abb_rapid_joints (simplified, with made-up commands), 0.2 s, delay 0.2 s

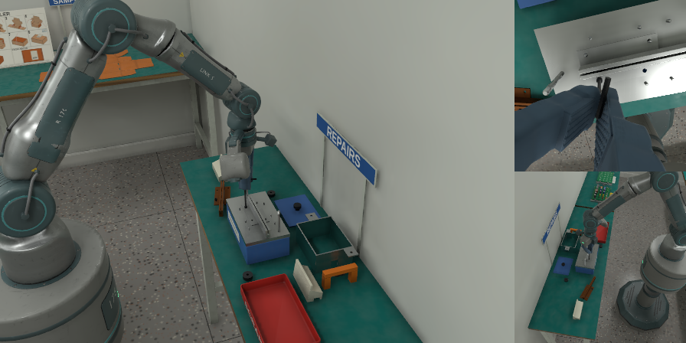R joints -23 31 104 1 45 -139, 523 213 163, -1 1 -100, -32 -95 0, 3. Torso joints 195. Base. Camera 438 -901 898, 9 84 -53, 99 -13 -3
MoveAbsJ [-23.1,30.8,104.2,0.9,45.2,-138.6], v10, fine, tool0;
g_MoveTo 2.7;
Set_torso [195.0];
Set_base [0.0,0.0,0.0];

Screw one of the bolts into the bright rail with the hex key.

MoveAbsJ [-23.1,31.0,104.3,0.9,44.9,-132.4], v10, fine, tool0;
g_MoveTo 0.2;
